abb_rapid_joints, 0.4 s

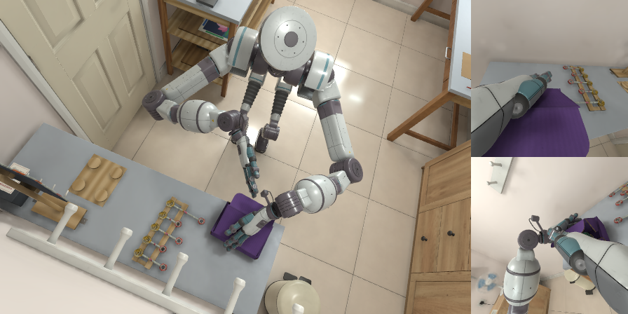R joints 106 41 -50 130 50 -53 127, 680 93 215, 2 98 -18, 98 -5 -17, 35, tips 72 128 92, 38 177 119, 6 190 126. L joints 116 33 -54 87 80 -75 61, 888 21 97, -25 -62 -75, -96 8 25, 35, tips 72 -128 91, 37 -177 120, 6 -189 125. Torso joints 194. Base. Camera 1173 -42 1285, -41 -1 -91, -29 95 12
T_ROB_R: MoveAbsJ [105.7,40.6,-50.2,130.5,49.7,-53.4,127.1], vmax, fine, tool0;
T_ROB_R: g_MoveTo 35.0;
T_ROB_R: Set_thumb [72.1,128.1,92.0];
T_ROB_R: Set_index [37.5,177.5,119.3];
T_ROB_R: Set_middle [6.1,189.6,125.9];
T_ROB_L: MoveAbsJ [115.9,33.3,-54.2,87.3,80.4,-75.2,60.7], vmax, fine, tool0;
T_ROB_L: g_MoveTo 35.2;
T_ROB_L: Set_thumb [72.2,-127.7,91.4];
T_ROB_L: Set_index [37.1,-177.1,119.6];
T_ROB_L: Set_middle [6.1,-189.4,125.4];
Set_torso [193.8];
Set_base [0.0,0.0,0.0];

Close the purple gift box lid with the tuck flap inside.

T_ROB_R: MoveAbsJ [101.6,38.7,-52.5,129.1,40.5,-53.1,129.7], vmax, fine, tool0;
T_ROB_R: g_MoveTo 34.6;
T_ROB_R: Set_thumb [71.6,128.4,91.9];
T_ROB_R: Set_index [37.6,177.6,119.2];
T_ROB_R: Set_middle [5.7,189.3,125.9];
T_ROB_L: MoveAbsJ [115.7,32.7,-54.5,85.8,81.6,-76.4,60.6], vmax, fine, tool0;
T_ROB_L: Set_thumb [73.1,-127.2,91.4];
T_ROB_L: Set_index [37.2,-176.5,120.3];
Set_base [-0.2,0.1,0.0];
